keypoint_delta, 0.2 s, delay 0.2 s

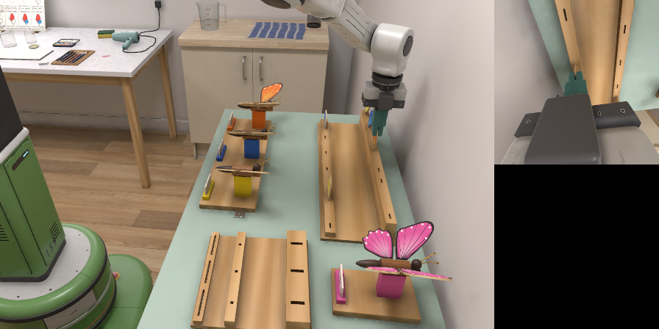R 325 520 919, 0 100 0, -99 0 13, 2. Base. Camera 638, -1 56 83, 100 2 0

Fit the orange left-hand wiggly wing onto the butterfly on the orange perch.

R500488500496501501505501499 B500500500
